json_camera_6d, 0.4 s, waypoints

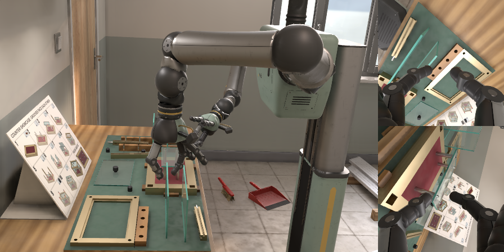R 22 55 1517, -53 56 -63, 4 -73 -68, 25, tips 0 -22 145, 23 100 131, 0 20 146, -23 97 134. L -55 115 1027, -5 94 32, -79 16 -60, 26, tips 0 23 145, 23 -102 129, 0 -21 146, -23 -99 132. Base. Camera 656, 5 -95 -32
{"right": {"position": [0.022, 0.055, 1.517], "rotation": [0.846, 0.391, -0.362, 0.044, -0.728, -0.684], "gripper": 0.025, "thumb": [0.000, -0.022, 0.145], "index": [0.023, 0.100, 0.131], "middle": [0.000, 0.020, 0.146], "ring": [-0.023, 0.097, 0.134]}, "left": {"position": [-0.055, 0.115, 1.027], "rotation": [0.614, 0.286, -0.735, -0.787, 0.159, -0.596], "gripper": 0.026, "thumb": [0.000, 0.023, 0.145], "index": [0.023, -0.102, 0.129], "middle": [0.000, -0.021, 0.146], "ring": [-0.023, -0.099, 0.132]}, "base": [0.000, 0.000, 0.000]}

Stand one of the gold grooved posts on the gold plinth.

{"right": {"position": [0.020, 0.053, 1.532], "rotation": [0.902, 0.366, -0.229, 0.082, -0.667, -0.741], "gripper": 0.025, "thumb": [0.000, -0.022, 0.145], "index": [0.023, 0.103, 0.129], "middle": [0.000, 0.021, 0.146], "ring": [-0.023, 0.101, 0.131]}, "left": {"position": [-0.055, 0.115, 1.027], "rotation": [0.614, 0.287, -0.735, -0.787, 0.159, -0.596], "gripper": 0.026, "thumb": [0.000, 0.022, 0.145], "index": [0.023, -0.102, 0.129], "middle": [0.000, -0.022, 0.146], "ring": [-0.023, -0.103, 0.128]}, "base": [0.000, 0.000, 0.000]}
